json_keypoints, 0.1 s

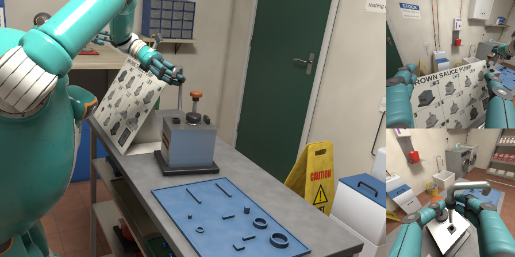R 453 23 301, 63 -66 -40, -72 -69 1, 14, tips 0 -16 145, 12 16 147, -12 14 146. L 302 430 350, 90 -39 -17, -40 -92 -1, 126, tips 0 75 145, 12 -74 147, -12 -74 147. Base. Camera 36 -1004 559, 40 85 -35, 92 -39 10
{"right": {"points": [376.9, 102.3, 349.5, 464.9, 34.6, 300.8, 440.2, 11.0, 301.1], "thumb": [0.0, -16.3, 144.9], "index": [11.5, 15.6, 146.8], "middle": [-11.5, 14.2, 146.1]}, "left": {"points": [193.4, 476.7, 370.4, 272.5, 362.6, 348.6, 331.1, 496.4, 350.5], "thumb": [0.0, 75.1, 145.5], "index": [11.5, -74.1, 146.5], "middle": [-11.5, -74.1, 146.5]}, "base": [0.0, 0.0, 0.000]}

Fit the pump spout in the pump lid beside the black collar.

{"right": {"points": [376.7, 104.4, 342.3, 460.0, 32.0, 293.9, 445.5, 18.1, 294.0], "thumb": [0.0, 1.1, 136.9], "index": [11.5, 0.6, 140.8], "middle": [-11.5, 1.1, 141.0]}, "left": {"points": [193.5, 476.0, 370.6, 272.5, 361.9, 348.9, 331.2, 495.7, 350.9]}, "base": [-0.1, 0.0, 0.000]}
